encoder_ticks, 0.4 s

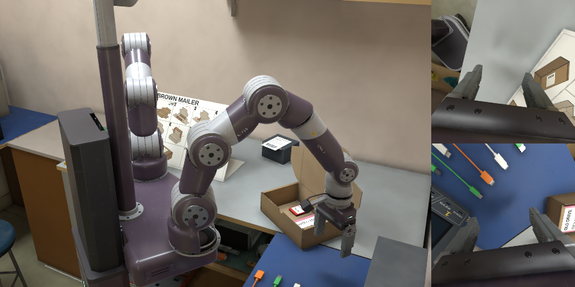R joints 19 14 24 102 1 39 -21, 406 -307 141, 1 0 -100, -3 100 0, 92. L joints 75 8 28 114 3 31 -117, 146 482 120, 2 -2 -100, 65 76 0, 74. Torso joints 672. Camera -271 -989 874, 40 81 -44, 90 -44 -1
2266,2210,2321,3213,2054,2489,1807,92,2900,2139,2364,3349,2079,2399,711,74,672

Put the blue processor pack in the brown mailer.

2266,2208,2321,3214,2053,2491,1809,92,3042,2325,2311,3143,2051,2462,497,74,670
